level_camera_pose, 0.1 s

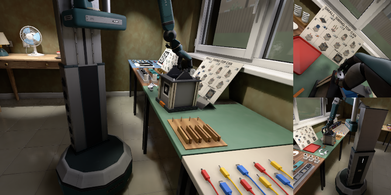R 246 190 986, 0 100 0, 100 0 7, 18, tips 16 31 124, 24 65 125, 6 62 124. Base. Camera 1095, 2 36 93, 100 -5 0
R562547496500600500600500507018t500500500i500500500m500500500 B500500500

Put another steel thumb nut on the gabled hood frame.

R562548496500600500600500507019t500498500i500502500m500502500
